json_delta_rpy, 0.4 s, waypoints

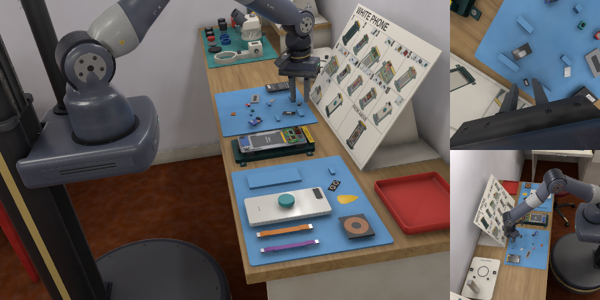R 589 205 32, 0 0 -100, -84 55 0, 31. Base. Camera 316 -914 593, 2 85 -53, 99 -10 -12

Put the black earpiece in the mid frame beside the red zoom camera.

{"arm": {"position": {"x": -0.9, "y": 2.2, "z": -5.6}, "rotation": {"roll": -0.1, "pitch": 0.1, "yaw": 4.2}, "grip": 0.14}, "base": {"forward": 0.0, "left": -0.1, "turn_left": 0.0}}
